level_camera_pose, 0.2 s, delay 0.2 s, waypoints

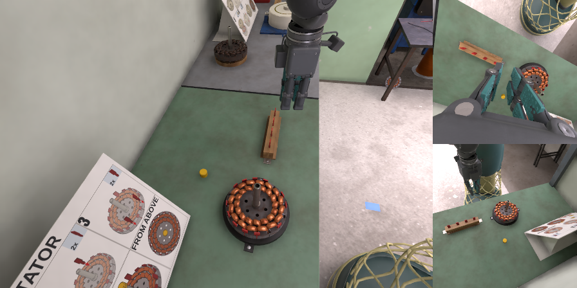R 146 378 444, 0 100 0, -11 0 -99, 20. Camera 640, -7 76 64, 100 9 0
R537594361500600500489500401020

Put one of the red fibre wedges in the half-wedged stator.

R534602362500600500518500402020
